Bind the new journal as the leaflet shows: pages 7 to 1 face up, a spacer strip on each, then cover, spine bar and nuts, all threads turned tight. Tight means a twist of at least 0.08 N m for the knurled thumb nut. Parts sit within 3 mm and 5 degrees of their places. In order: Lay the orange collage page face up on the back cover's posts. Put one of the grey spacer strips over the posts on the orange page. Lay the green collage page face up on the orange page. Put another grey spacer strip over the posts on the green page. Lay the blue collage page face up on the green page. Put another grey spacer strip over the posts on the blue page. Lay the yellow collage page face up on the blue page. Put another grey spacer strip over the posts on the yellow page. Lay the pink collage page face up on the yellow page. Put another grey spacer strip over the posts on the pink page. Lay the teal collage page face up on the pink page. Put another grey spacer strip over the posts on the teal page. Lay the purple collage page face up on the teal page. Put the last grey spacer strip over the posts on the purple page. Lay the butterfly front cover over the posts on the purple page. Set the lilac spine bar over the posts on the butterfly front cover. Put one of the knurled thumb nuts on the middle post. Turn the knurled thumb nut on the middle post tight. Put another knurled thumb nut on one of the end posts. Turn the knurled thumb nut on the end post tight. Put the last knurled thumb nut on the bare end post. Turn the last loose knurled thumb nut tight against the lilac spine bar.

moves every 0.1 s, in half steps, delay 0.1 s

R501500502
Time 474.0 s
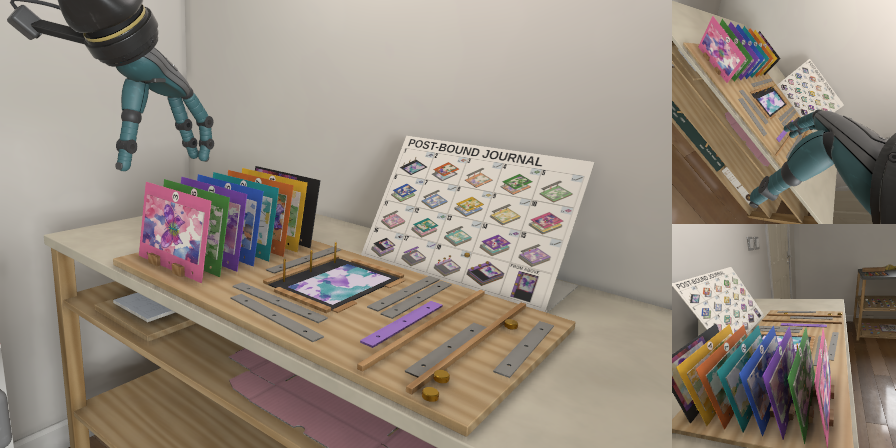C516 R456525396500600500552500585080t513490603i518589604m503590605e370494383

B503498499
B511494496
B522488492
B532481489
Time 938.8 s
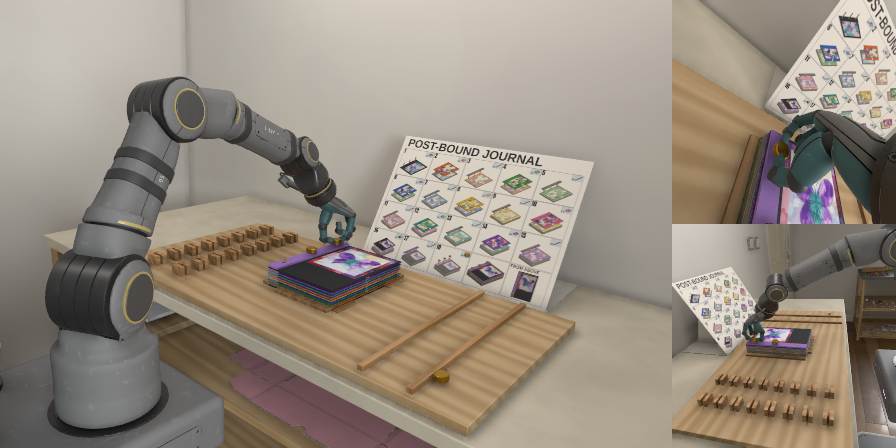C516 R505590526497600500592503539007t514526590i519553591m505537553e441520451

R499498498497642495500t503512494
R500498500498634497500i497488494
R499498498498600497500t503511495i497490495
R498500497497558499500t503510495i499491495
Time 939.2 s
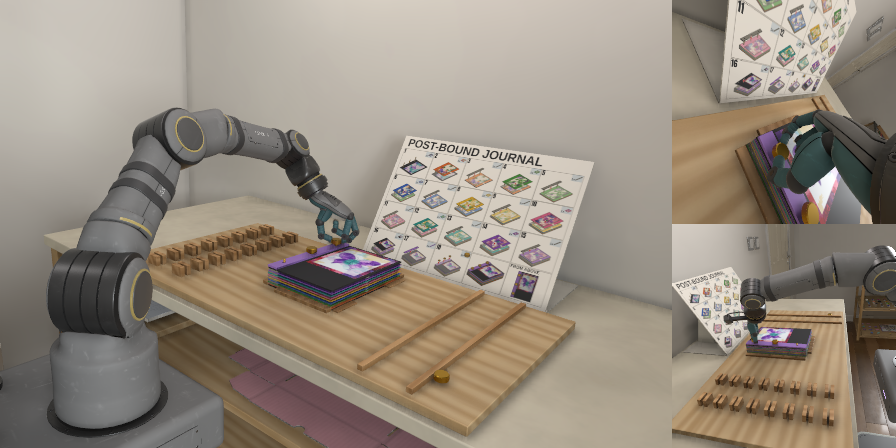C516 R505590526499600501593501463007t514525590i517552592m505538552e440534466

Rt502510496i501492496
Rt501509496i501493496
hold
Rt500508497i501493497
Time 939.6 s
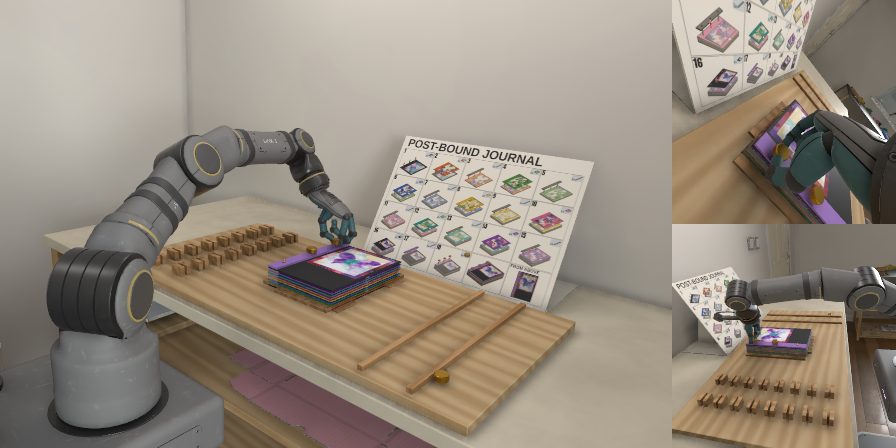C516 R505590526500600500581501441008t516524591i515552592m505538552e444543470

Rt500509496
R502498499500500500500i501492496
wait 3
R501500497500492500500t500507497i501495497
R500500496497482499500t500502499i500498499
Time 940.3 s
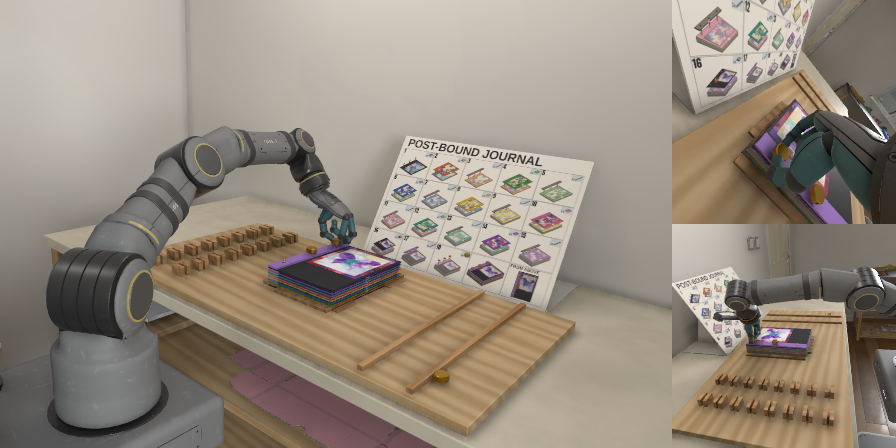C516 R505590526500600501581501441008t516524590i515552592m505538552e444543470

R500500496497452499500t500499500i500501500
R501500494497422499500t500498500i500501500
R501500497498390501500t500498500i500502500
R501500497500368500500t499498500i499503500
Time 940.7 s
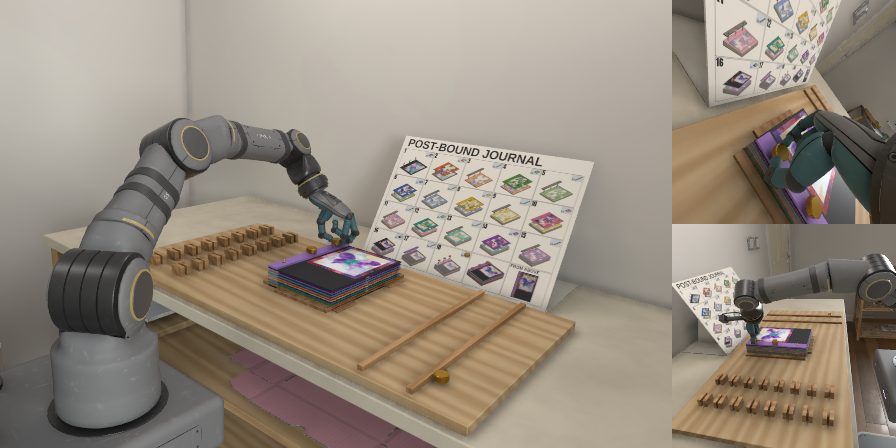C516 R505590526500600500594500465011t516522591i515554592m505538552e440536467

R499500498500358500500t499497500
R497500499500356500500i500502500
R497500502502362499500i500502500m500500501
R499496503502370499500t499501500m500499505
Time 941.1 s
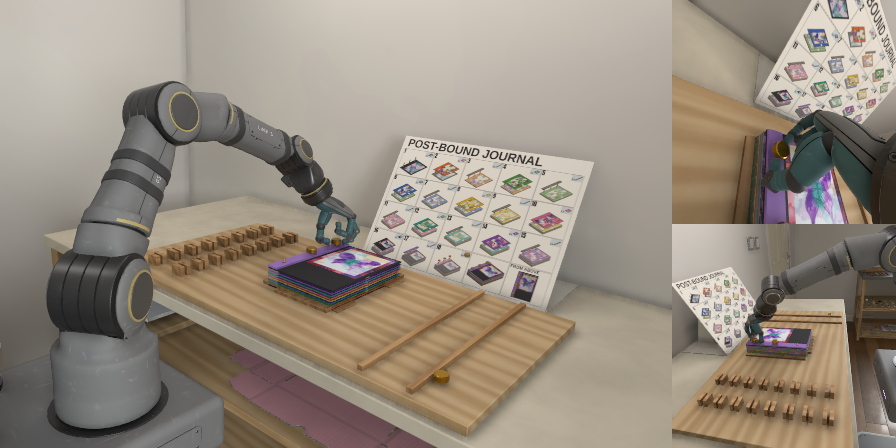C516 R505591526498600499595502530015t516519591i514556592m505538552e439521453

R501494502503378498500m500498506
R504494502503382498500t499502500m500499506
R504494502503380498500m500500504
R502492503504376500500m500500503
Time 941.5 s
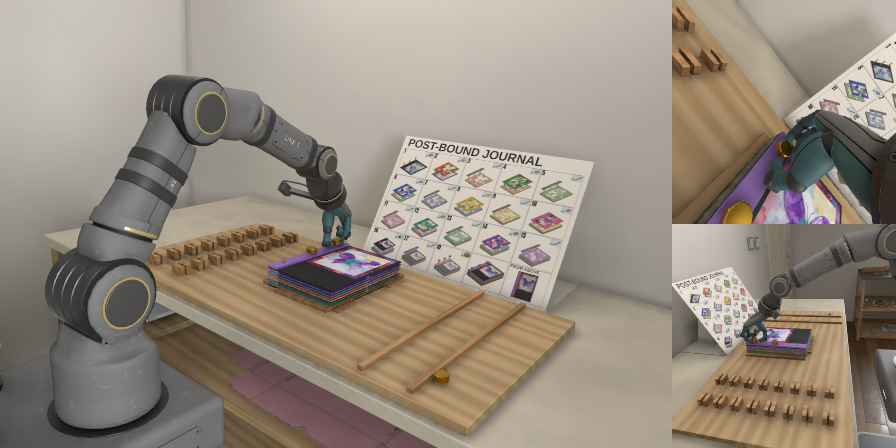C516 R505591526499600498548502588014t515520591i514558592m505536559e451517442

R500490504506366501500m500500502
R502492503505358504500
R502492503505358504500
R503496501505366504500m500500501
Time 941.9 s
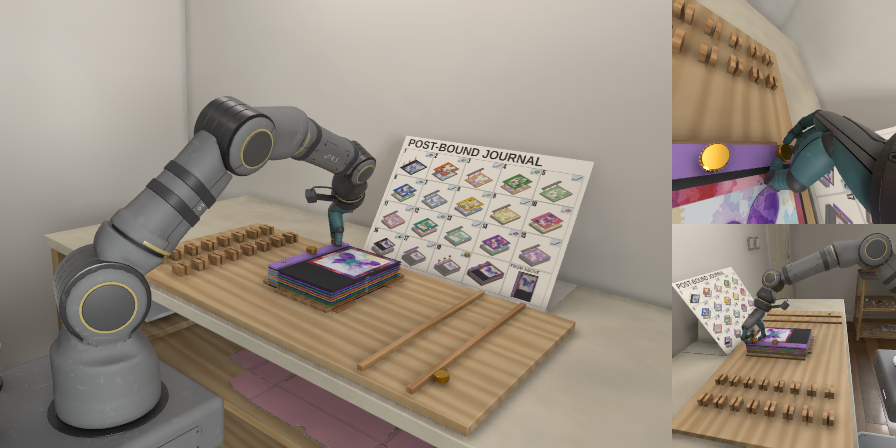C516 R504591527501600498487503599013t515521591i514558592m505536561e468525439

R503498498504398502500
R504502495501438502500
R501502494
hold
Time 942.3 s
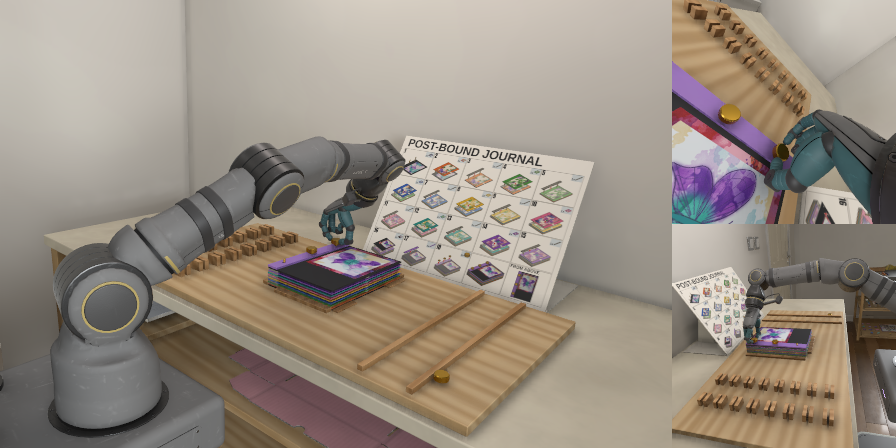C516 R505590527500600500432500573013t515521591i514558592m505536562e477542448

hold
hold
Rt500504500i500496500
R500498500501504502500t500505500i500495500
R500498500501508502500i501495500
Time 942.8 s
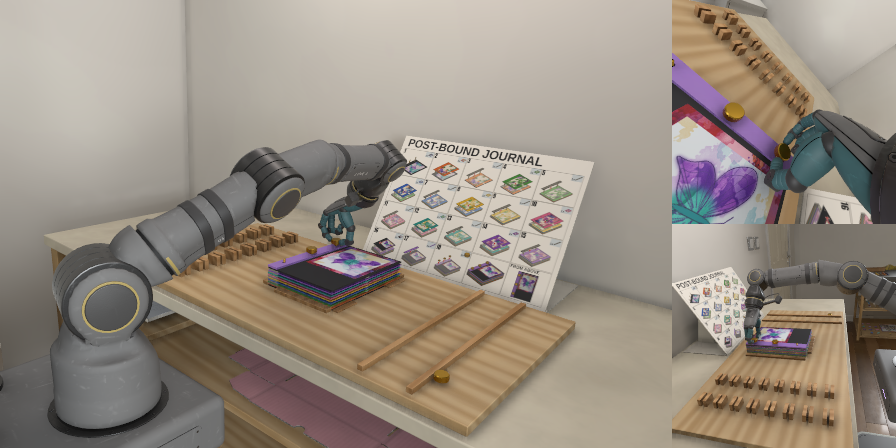C516 R504590527500600499430501571012t515522591i514557592m505536562e477543449

R502498499500518500500t500501500i500499500
R503498501500550500500t500505497i501493496m500500499
R502500499500588500500t501513493i503486492m500500497
R502498499500618500500t502519489i504482488
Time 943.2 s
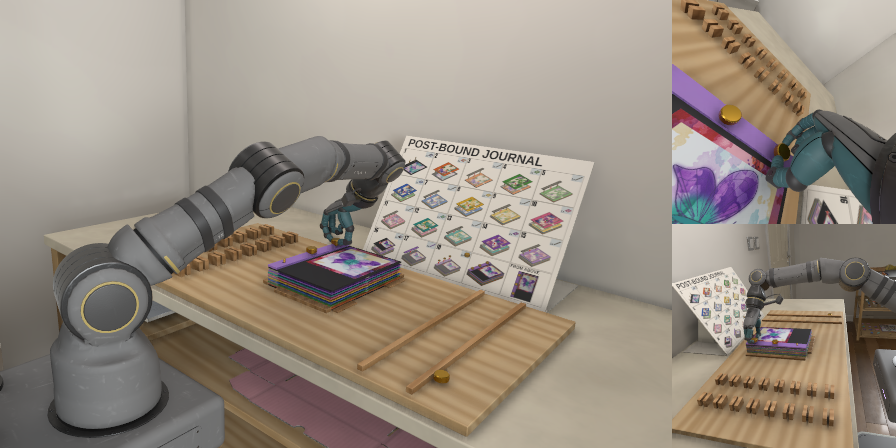C516 R505590527500600499437500578008t514524591i515554592m505536562e477540446

R501498494500634500500t502518490i503483490m500500497
R501500494500636500500t502519490m500500497
R501500494502630499500t502517491
R501500494502622499500i503483491m500500497
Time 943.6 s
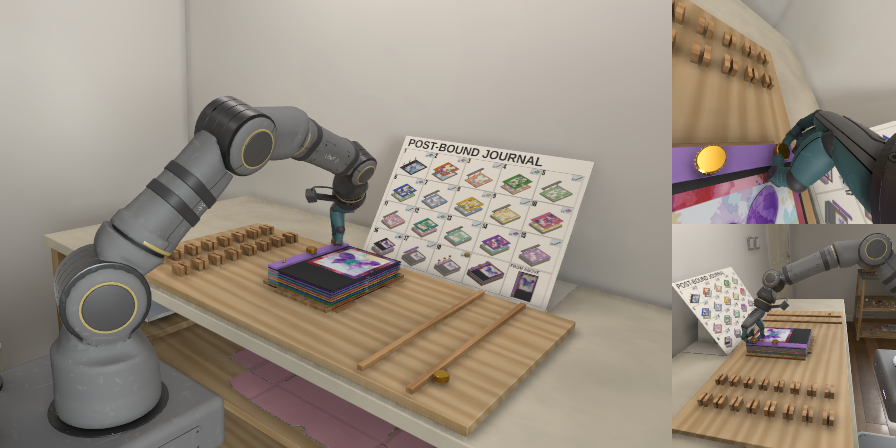C516 R505590527499600499500501600007t515525590i515553591m505536558e466523439

R501500494502616499500t502515492i503484492
R500500496500614500500i503485492m500500498
R500500496500614500500t500514493m500500498
R501500497499622498500i503486493m500501498
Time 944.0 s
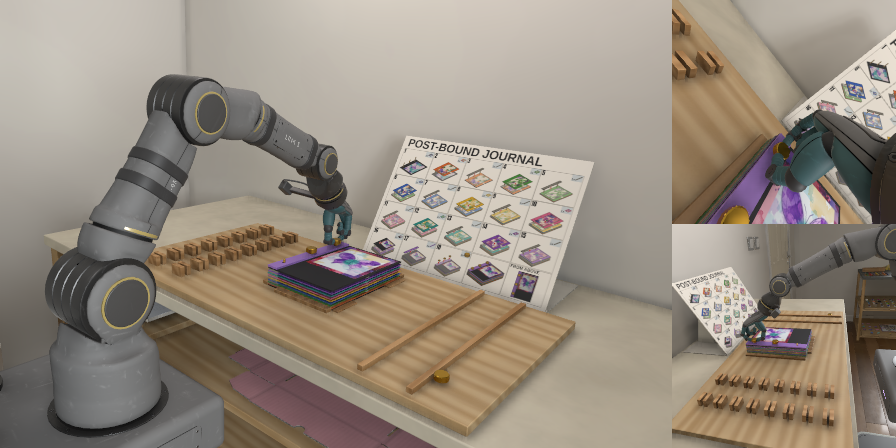C516 R505590526499600499562501579006t517526590i515553591m505536555e450517443

R501498497498630497500t499513493
R501498497498638497500t499513494
R499498498498644494500m500501499
R499498498498642494500
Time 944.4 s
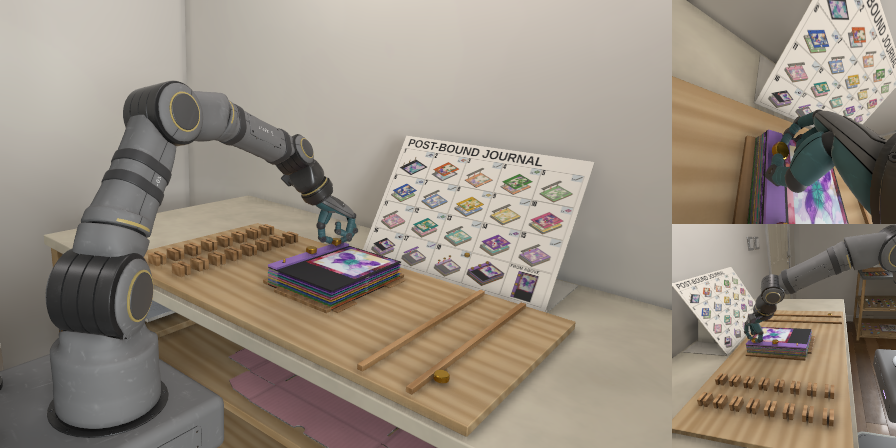C516 R505590526497600500598503521007t516525590i518553591m505537553e439522455

R497498499498634497500t501512494i499489494
R497500499499598498500i499490494
R498500497497558499500t502511495i499491495
R498500497t502510496i500492496
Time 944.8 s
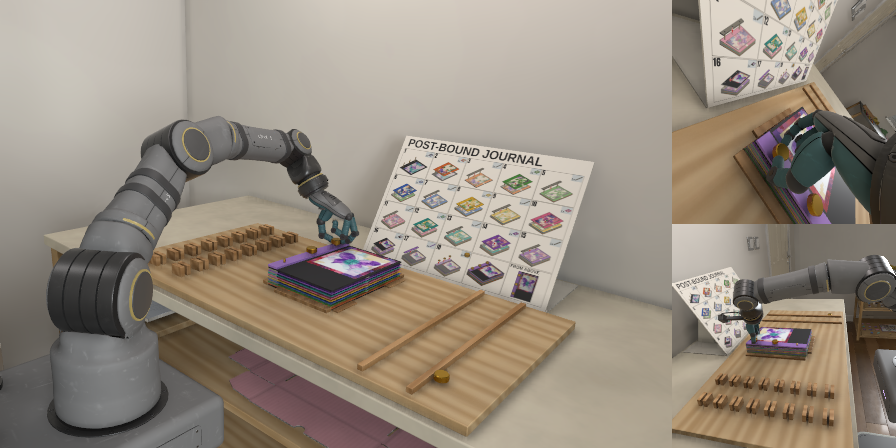C516 R505590526500600501587501450008t514524591i516552592m505538552e441539468

hold
Rt500509496
Ri501493496
hold
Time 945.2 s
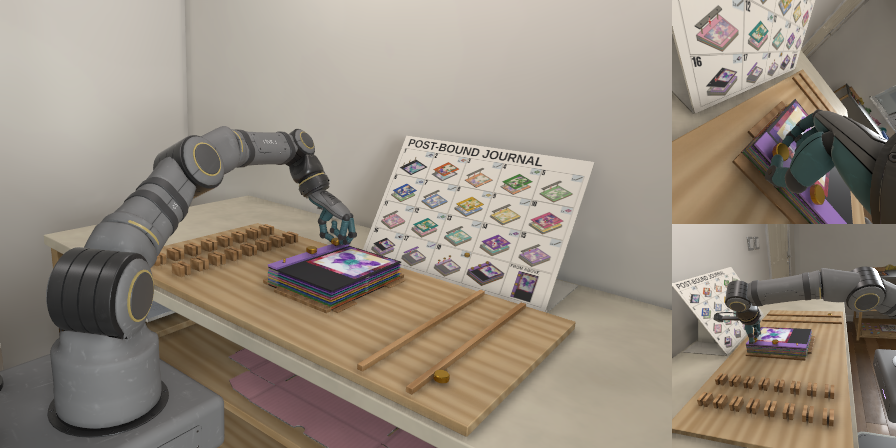C516 R505590526500600500581500441008t516524591i515552592m505538552e444543470

R501498497500496500500t500505498i501496498
R501498497500490500500t500501500i500499500
R501498497500470500500t500499500i500501500
R501498497500438500500t500498500i500502500
R501498497500406500500t499498500i500502500
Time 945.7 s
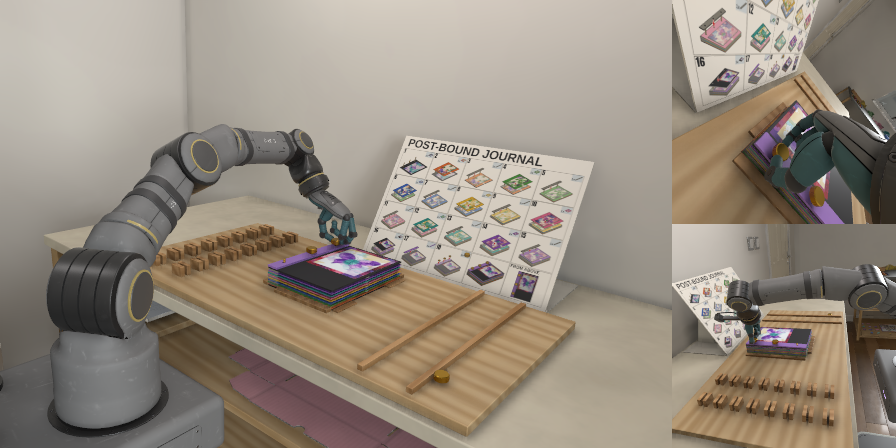C516 R505590526500600500584500446010t516523591i515553592m505538552e442541469

R501498497500378500500t499497500i500503500
R499500498500362500500t499497500
R497500499500356500500t499498499
R497500502500360500500
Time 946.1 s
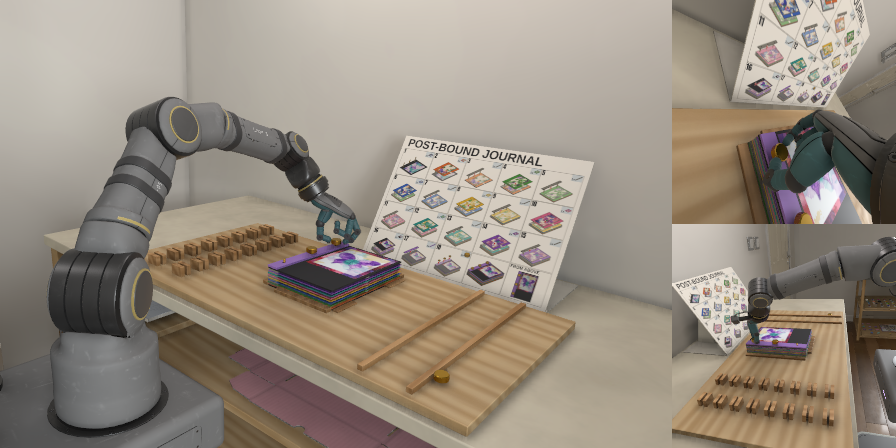C516 R505590526499600500600501491014t516520591i515556592m505538552e438526459

R498498501502368499500t499502500i499501500m500499504
R501496502503376498500m500500505
R504494502503382498500m500500505
R502492503503382498500m500499504
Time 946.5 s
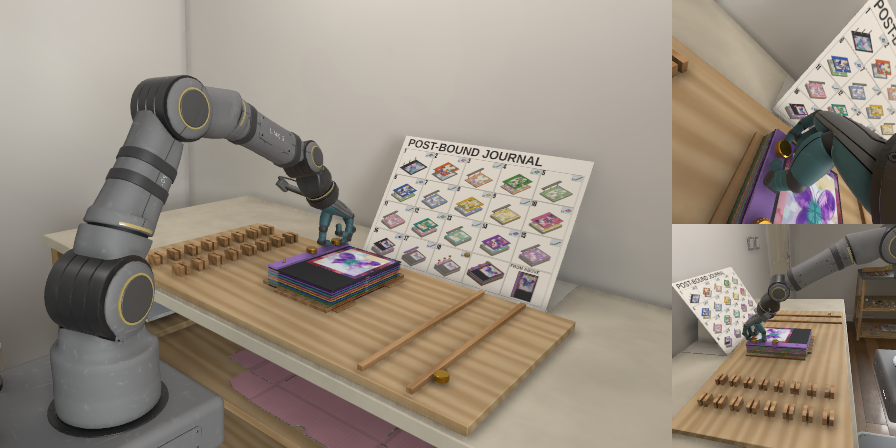C516 R504591526498600498573503568015t515520591i514557592m505537556e446517446

R502492503503380498500m500499503
R502492503504372500500
R502492503506364501500
R502492503505360504500
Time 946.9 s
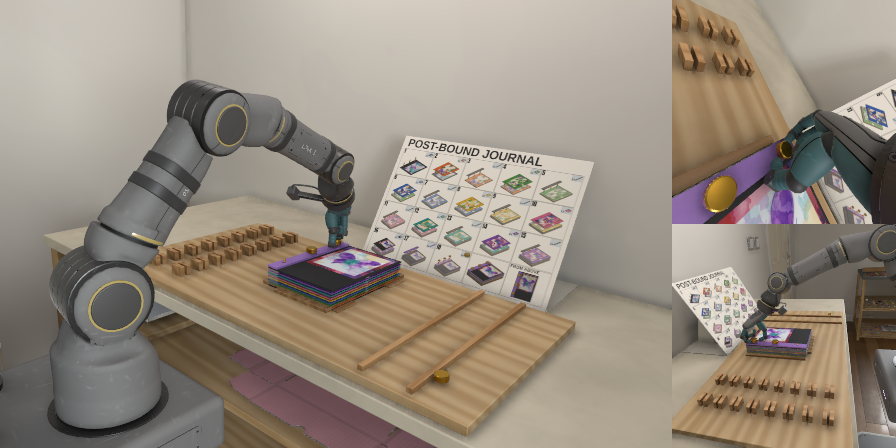C516 R504591526501600497517503598013t515521591i514558592m505537560e461520439

R504492502505362504500m500500501
R503496501505376504500m500500502
R502500496502414503500
R503502493501452502500
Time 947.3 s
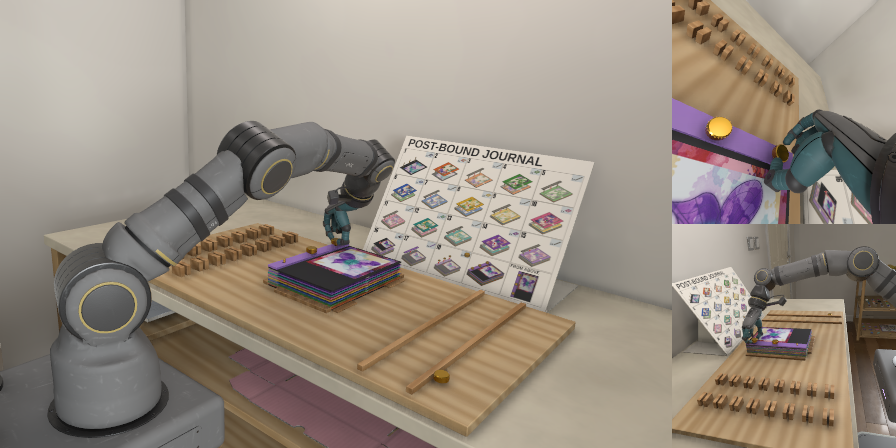C516 R504590527501600499446501584013t515521591i514558592m505537561e475536444

hold
hold
hold
Rt500501500i500499500m500500501
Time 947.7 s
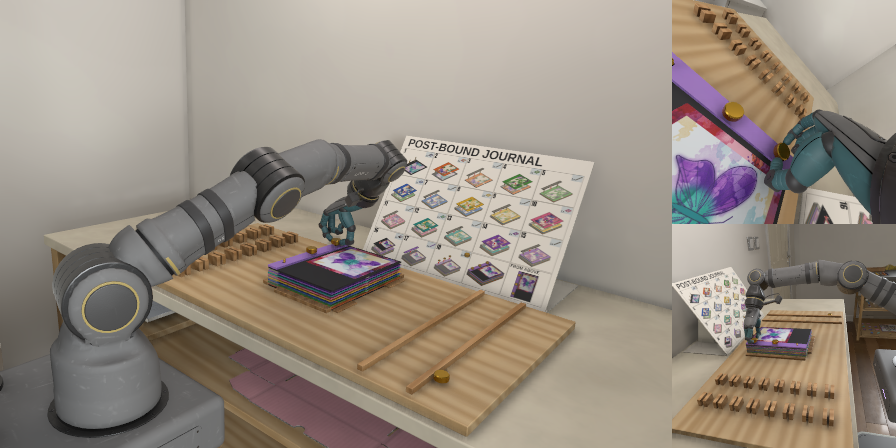C516 R505590527500600500430500571013t515521591i514558592m505537562e477543449

R500500500500502500500t500505500i501495500
R500500500500504500500
R500500500500508500500i500496500
R500498500500518500500t500501498i500496498
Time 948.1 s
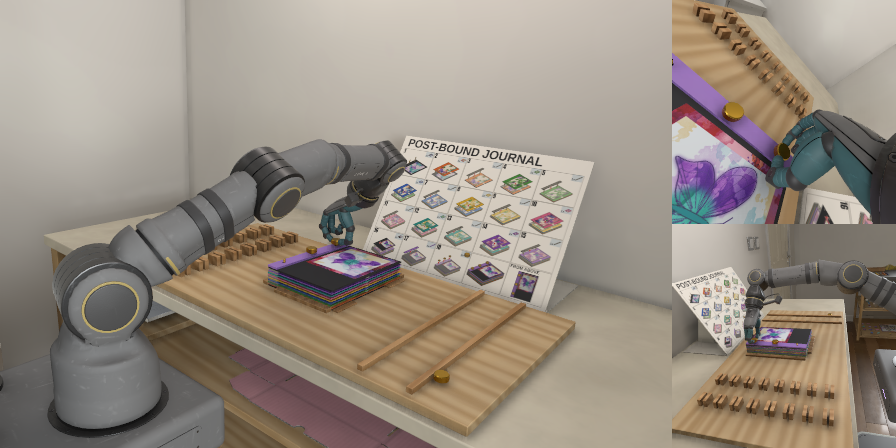C516 R505590527500600500430500572008t514524591i515554592m505537562e477543448

R500498500500550500500t501509495i502489494m500500498
R502498499500586500500t502516491i504483490m500500497
R502498496500618500500t502519490i504483489
R502498496500634500500i504482490m500500497
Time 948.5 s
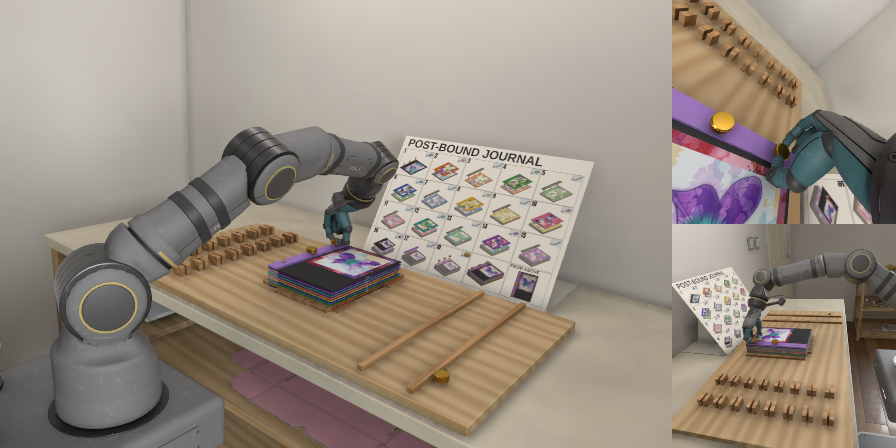C516 R505590527500600499455501589007t515524590i515553591m505537560e475535443

R501500494500636500500t501518491i503483490
R501500494500632500500t501516492i503484491m500500497
R500500496502622499500t501515493i503485492
R500500496502616499500t501514493i501486492m500500497
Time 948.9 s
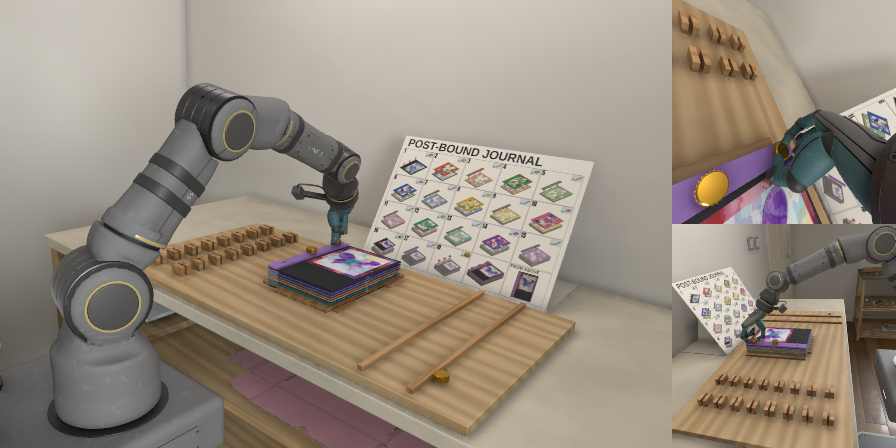C516 R505590527500600498526502596007t515525591i517553592m505537557e462520439

R500500496502614499500t501513494i502486493
R500500496502614499500t500512494i503487493m500500498
R498498497502622499500m500501498
R499498498499630498500i501487494
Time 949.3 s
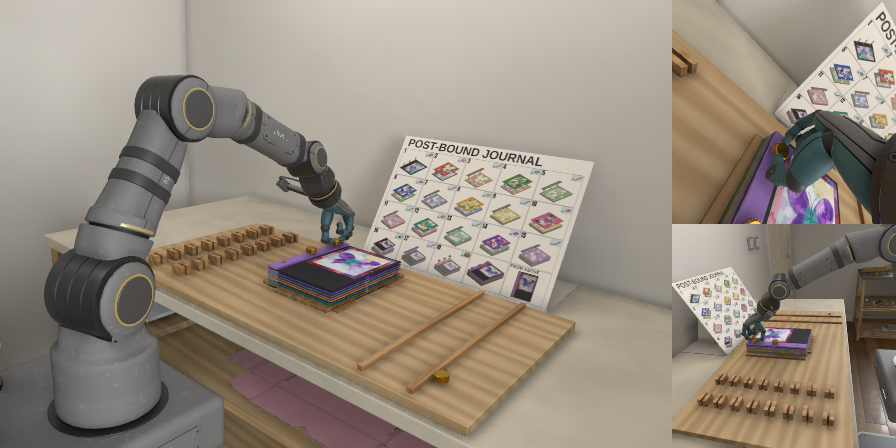C516 R505590526498600499578502562007t516525590i517553591m505537554e446517446

R499498498498640497500
R499498498498644497500
R499498498497642495500
R499498498498634497500i502488494
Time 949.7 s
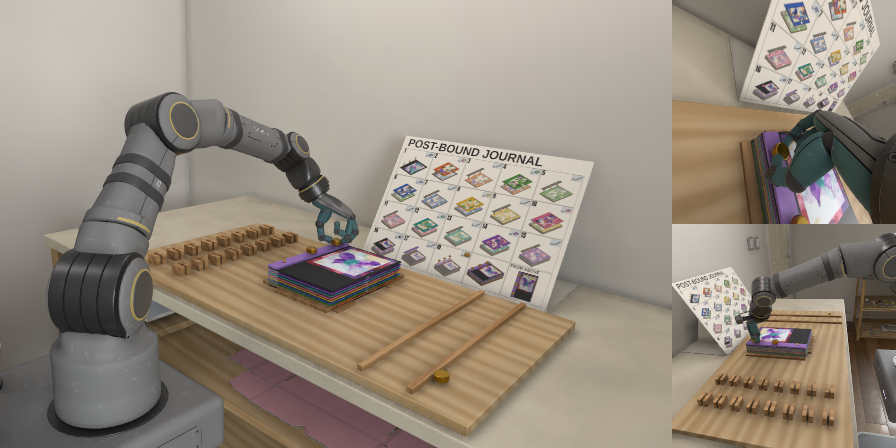C516 R505590526498600500600502501008t516525590i515552592m505538553e438525459

R496498498498598497500t500511495i502490494
R496500498499556498500t500510496i502490495
Rt500509496i502491495
hold
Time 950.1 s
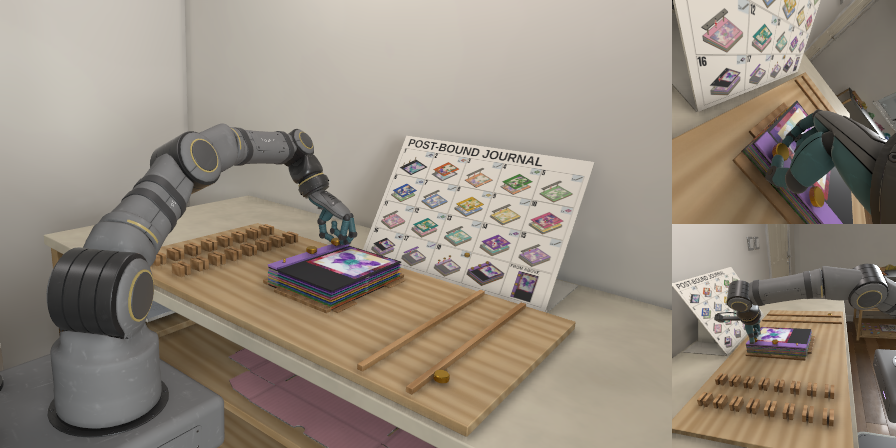C516 R505590526500600500582500443008t515524591i515552592m505538553e443541470

Rt500508497i502492496
Ri501492496
hold
hold
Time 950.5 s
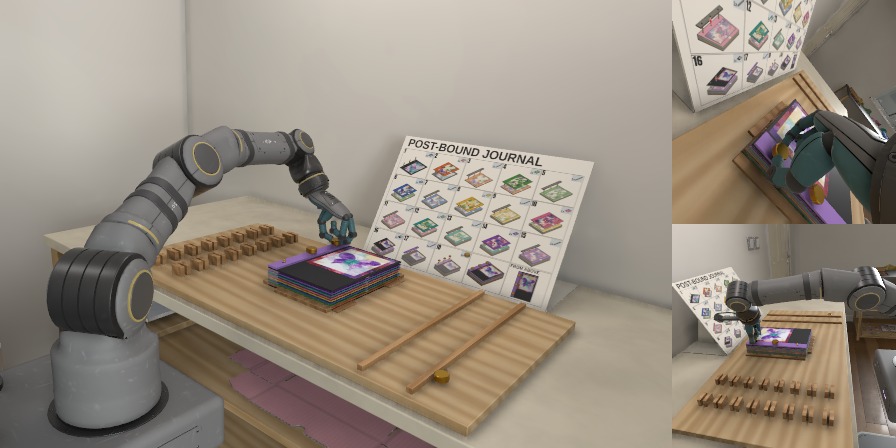C516 R504590526500600500581500442008t515524591i515552592m505538553e444543470

hold
R501498497500494500500t500505498i501496498
R501498497500482500500t500501500i500499500
R501498497500450500500t500499500i500501500
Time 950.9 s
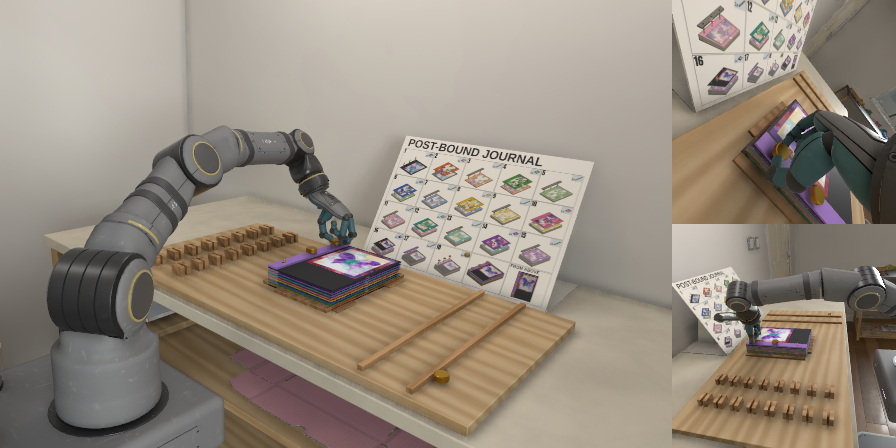C516 R504590526500600500582500443008t516524591i515553592m505538553e443543470

R502498499500418500500t500498500i500502500
R502498499500386500500t499498500i500502500
R501500497500366500500t499497500i500503500
R499500498500358500500t499497500
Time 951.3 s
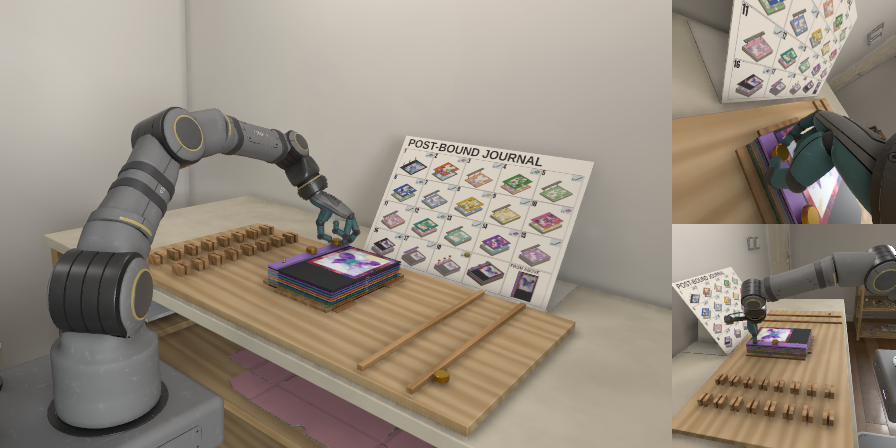C516 R505590526499600500599500484012t516521591i515555592m505538553e438531464

R499500498503358501500t499497499
R498498501503364501500t499500499i499502499m500499503
R501496502503372498500t499502500m500500505
R501494502503380498500m500500505
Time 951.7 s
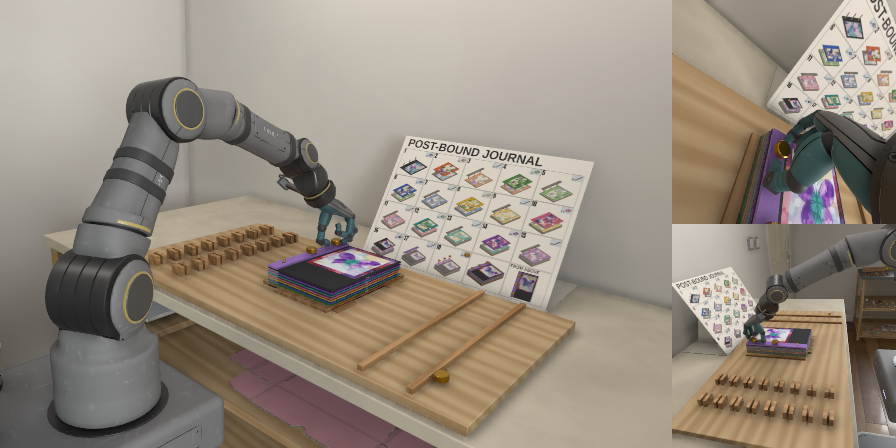C516 R505591526498600498582503557015t515519590i514557592m505537555e442519450

R502494503503384498500m500500505
R502492503504382500500m500499504
R502492503504376500500
R502490503506366501500m500500502
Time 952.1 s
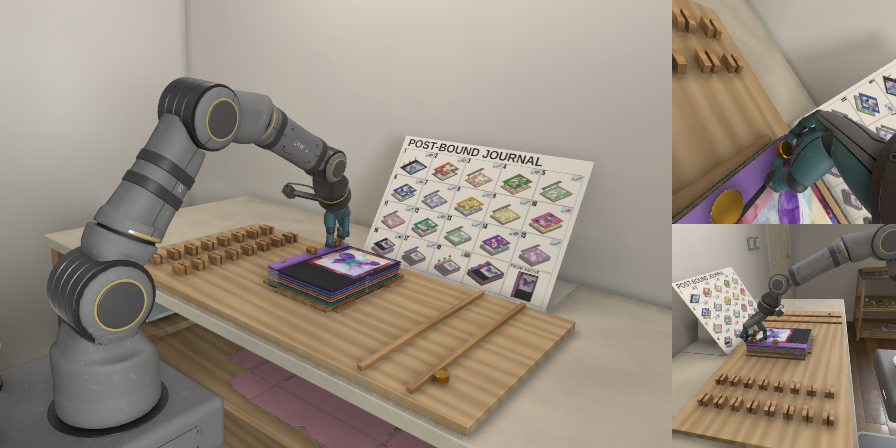C516 R504591526500600497532503595014t514521591i514558591m505536561e456518441

R502492503507358503500
R504492502507360503500
R503494501505368504500
R502498496504400502500
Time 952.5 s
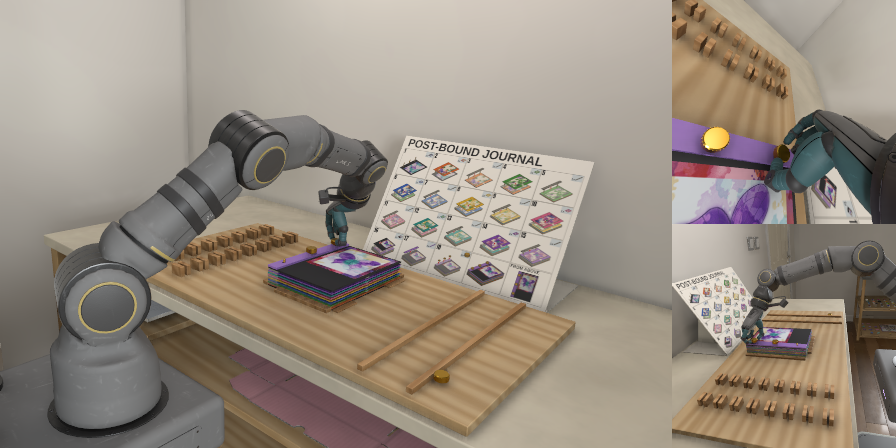C516 R504590527501600499458501591014t514521591i514558591m505537562e472530441

R501502494501438502500
hold
hold
hold
